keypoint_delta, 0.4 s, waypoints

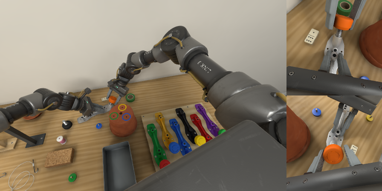R -189 586 467, -49 82 -30, -82 -31 49, 53. L -255 617 425, 55 77 33, 52 0 -85, 19. Base. Camera 624, 0 76 65, 100 0 0

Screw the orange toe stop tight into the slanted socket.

R499500500488490494514509505 L500500500494500509505500490 B500500500
